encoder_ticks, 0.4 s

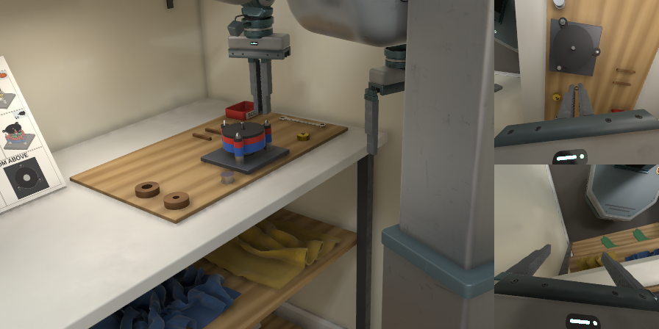R joints 5 38 -22 121 39 -106 36, 415 -317 31, 0 0 -100, 0 100 0, 128. L joints 75 -2 -100 66 80 -75 19, 628 -103 96, 1 0 -100, 79 62 1, 9. Torso joints 807. Base. Camera -481 467 486, 83 -39 -39, -45 -89 -7
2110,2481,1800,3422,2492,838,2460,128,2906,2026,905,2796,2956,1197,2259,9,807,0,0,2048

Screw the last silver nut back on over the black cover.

2110,2481,1800,3421,2492,840,2459,128,2897,2097,951,2880,2923,1156,2935,6,808,0,0,2048
